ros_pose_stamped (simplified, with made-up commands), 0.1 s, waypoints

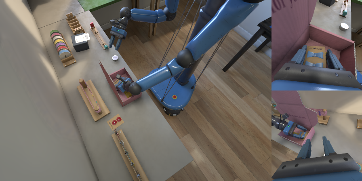R 523 -203 959, 71 41 -57, 50 -86 0, 40. L 604 -28 813, 20 -76 -61, -97 -26 0, 67. Base. Camera 733 470 1672, -21 -39 -89, -86 52 -2
right_pose: {position: {x: 0.5229, y: -0.2025, z: 0.9588}, orientation: {x: -0.857, y: -0.231, z: -0.445, w: 0.121}}
right_gripper: {position: 0.0405}
left_pose: {position: {x: 0.6039, y: -0.0284, z: 0.8132}, orientation: {x: 0.712, y: -0.548, z: 0.349, w: 0.268}}
left_gripper: {position: 0.0669}
base: {forward: 0.0000, left: 0.0000, turn_left: 0.000}

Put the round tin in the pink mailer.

right_pose: {position: {x: 0.5153, y: -0.2137, z: 0.9413}, orientation: {x: -0.856, y: -0.233, z: -0.445, w: 0.121}}
right_gripper: {position: 0.0665}
left_pose: {position: {x: 0.5996, y: -0.0178, z: 0.8791}, orientation: {x: 0.711, y: -0.549, z: 0.348, w: 0.269}}
base: {forward: 0.0003, left: -0.0007, turn_left: 0.000}
